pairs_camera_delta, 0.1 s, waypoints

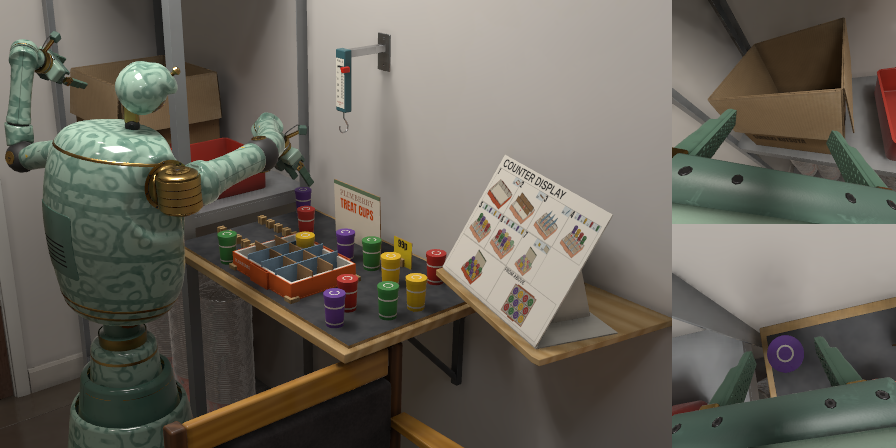R -104 -138 2864, 45 65 61, 61 28 -75, 72. L -801 -460 2893, 41 8 91, 63 69 -34, 110. Base. Camera 1033, -1 -93 -36

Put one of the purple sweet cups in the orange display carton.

R: position x=+1 y=-1 z=+5 rotation rx=+0.5 ry=-0.4 rz=-0.8 | L: position x=+0 y=+0 z=+0 rotation rx=+0.1 ry=+0.1 rz=-0.2 | base forward=+0 left=+0 turn_left=+0.0
